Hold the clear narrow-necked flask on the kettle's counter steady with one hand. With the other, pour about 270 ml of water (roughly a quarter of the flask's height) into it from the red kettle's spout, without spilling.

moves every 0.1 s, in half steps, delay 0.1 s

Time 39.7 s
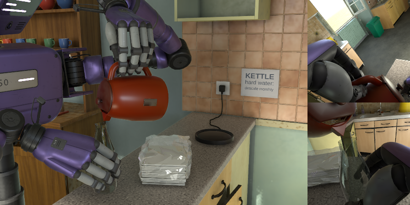C513 R453609514541572555585490449072t527530718i537627719m507629719r478622713l452625691e319591400 L473527526505597476453524585000t526429715i537408720m508413716r478412713l453407691e522525652

hold
hold
hold
hold
hold
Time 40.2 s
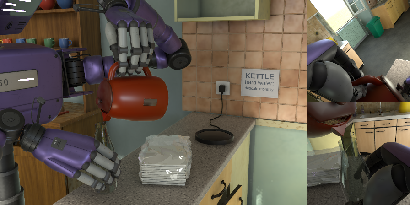C513 R453609514541572555585490449072t527530718i537627719m507629719r478622713l452625691e319591400 L473527526505597476453524585000t526429715i537408720m508413716r478412713l453407691e522525652

hold
hold
hold
hold
hold
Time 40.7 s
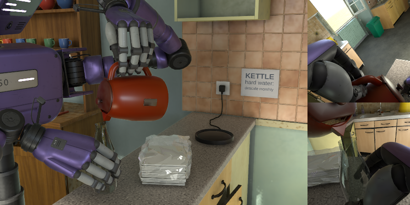C513 R453609514541572555585490449072t527530718i537627719m507629719r478622713l452625691e319591400 L473527526505597476453524585000t526429715i537408720m508413716r478412713l453407691e522525652

Rt499514498i499492499m501494499
hold
hold
hold
hold
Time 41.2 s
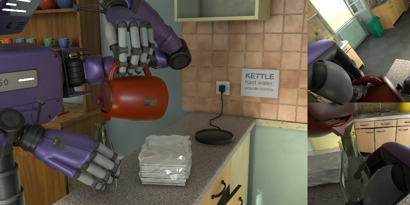C513 R453609514541572555585490449072t526530718i536627720m507629720r478622713l452625691e319591400 L473527526505597476453524585000t526429715i537408720m508413716r478412713l453407691e522525652

hold
Lt500473490r502507496l501501499
hold
hold
hold
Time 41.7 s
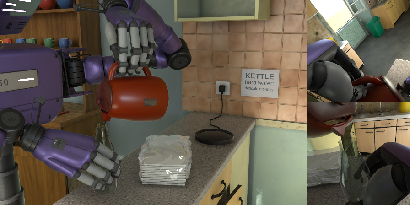C513 R453609514541572555585491449072t526530718i536627720m507629720r478622713l452625691e319591400 L473527526505597476453524585000t526429716i537408720m508413716r479412713l453407690e522525652

hold
Rt501514498
hold
hold
hold
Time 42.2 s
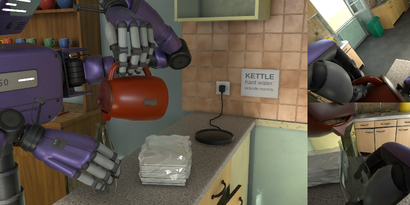C513 R453609514541572555585490449072t526530718i536627720m507629720r478622713l452625691e319591400 L473527526505597476453523585000t526429716i537408720m508413716r479412713l453407690e522525652

hold
hold
hold
hold
hold
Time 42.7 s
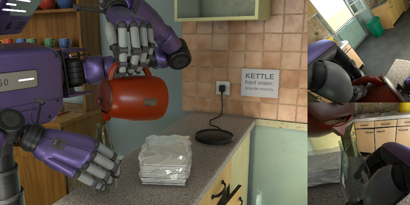C513 R453609514541572555585490449072t526530718i536627720m507629720r478622713l452625691e319591400 L473527526505597476453523585000t526429716i537408720m508413716r479412713l453407690e522525652

hold
hold
hold
hold
hold
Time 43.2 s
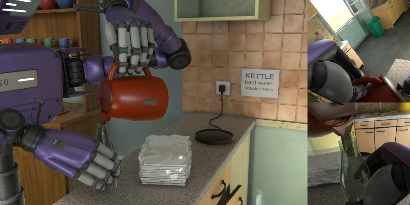C513 R453609514541572555585490449072t526530718i536627720m507629720r478622713l452625691e319591400 L473527526505597476453523585000t526429716i537408720m508413716r479412713l453407690e522525652

hold
hold
hold
Lt501473489l502500500
hold
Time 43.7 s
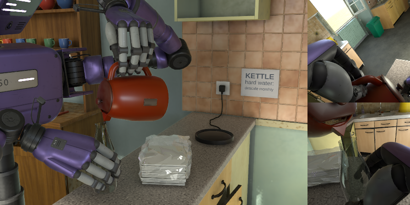C513 R453609514541572555585490449072t526530718i536627720m507629720r478622713l452625691e319591400 L473527526505597476453523585000t526429716i537408720m508413716r479412713l453407690e522525652

hold
Rt502514498
Ll500499500
hold
hold
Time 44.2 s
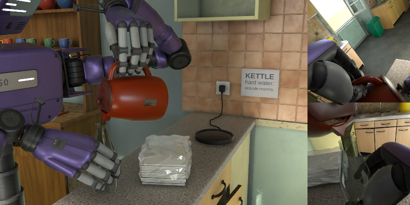C513 R453609514541572555585490449072t527530718i536627720m507629720r478622713l452625691e319591400 L473527526505597476453524585000t527429715i537408720m508413716r479412713l454406691e522525652

hold
Ll498499500
hold
hold
hold
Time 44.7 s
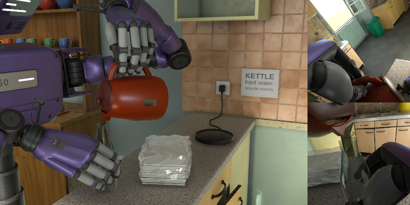C513 R453609514542572555585490449072t527530718i536627720m507629720r478622713l452625691e319591400 L473527526505597476453524585000t527429715i537408720m508413716r479412713l452405691e522525652

hold
hold
hold
hold
hold
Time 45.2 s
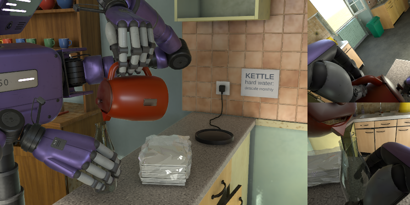C513 R453609514542572555585490449072t527530718i536627720m507629720r478622713l452625691e319591400 L473527526505597476453524585000t527429715i537408720m508413716r479412713l452405691e522525652

hold
hold
hold
hold
hold
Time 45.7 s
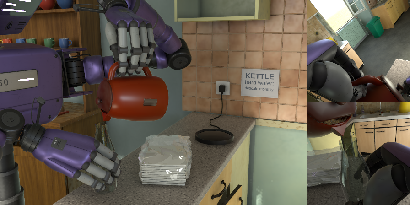C513 R453609514542572555585490449072t527530718i536627720m507629720r478622713l452625691e319591400 L473527526505597476453524585000t527429715i537408720m508413716r479412713l452405691e522525652

hold
hold
hold
hold
hold
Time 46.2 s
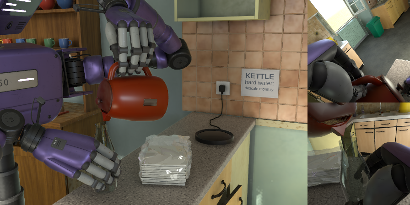C513 R453609514542572555585490449072t527530718i536627720m507629720r478622713l452625691e319591400 L473527526505597476453524585000t527429715i537408720m508413716r479412713l452405691e522525652

hold
hold
hold
hold
hold
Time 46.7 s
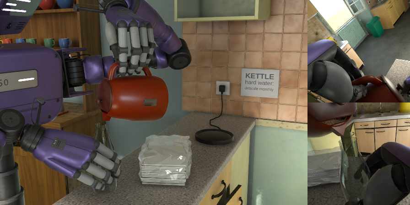C513 R453609514542572555585490449072t527530718i536627720m507629720r478622713l452625691e319591400 L473527526505597476453524585000t527429715i537408720m508413716r479412713l452405691e522525652

hold
hold
hold
L492488499505500494500
L486488496505500493500
